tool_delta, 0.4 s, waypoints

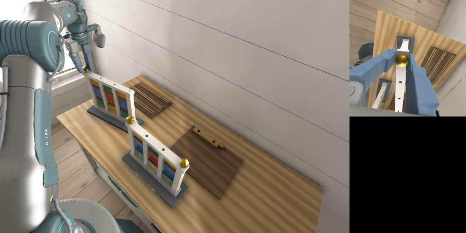R -371 485 727, -1 100 0, 61 0 79, 26. Base. Camera 1500, 8 73 68, 99 -11 0

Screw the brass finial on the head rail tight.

R494498500499500549474 B500500500
